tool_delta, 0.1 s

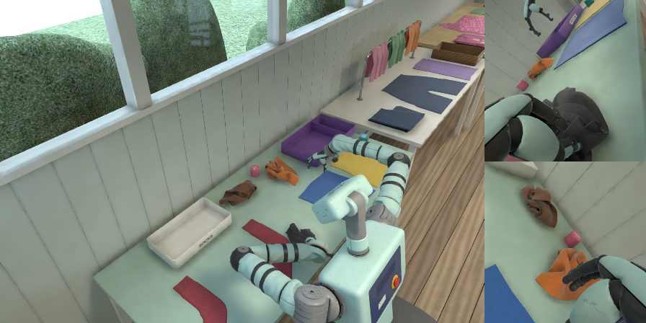R 327 1129 1446, 0 100 0, -90 0 44, 70, tips 12 -2 104, 18 81 105, 3 81 105. L 233 1238 1005, -1 98 17, 7 17 -98, 0, tips 17 -37 103, 19 -50 106, 7 -44 104. Base. Camera 1267, -3 59 80, 100 5 0

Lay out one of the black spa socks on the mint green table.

R500500500500500500499t500500500i500500500m500500500 L500500500500500500500t499483491i498517492m498505497
